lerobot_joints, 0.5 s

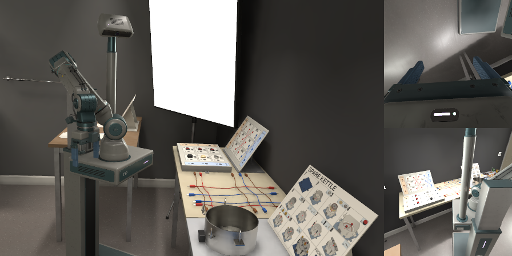R joints -38 -38 -88 123 -43 65 -29, 178 -354 245, 0 0 -100, -1 100 0, 110. Torso joints 561. Base. Camera 991 -1315 683, -35 91 -23, 92 38 7
{"j1.pos": -38.4, "j2.pos": -38.3, "j3.pos": -88.4, "j4.pos": 123.5, "j5.pos": -42.9, "j6.pos": 65.2, "j7.pos": -28.7, "grip.pos": 100, "t1.pos": 560.6, "forward.pos": 0.0, "left.pos": 0.0, "turn_left.pos": 0.0}

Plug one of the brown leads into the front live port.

{"j1.pos": -38.3, "j2.pos": -38.2, "j3.pos": -88.3, "j4.pos": 123.6, "j5.pos": -42.9, "j6.pos": 65.2, "j7.pos": -28.8, "grip.pos": 100, "t1.pos": 560.6, "forward.pos": 55.9, "left.pos": 7.5, "turn_left.pos": 15.6}
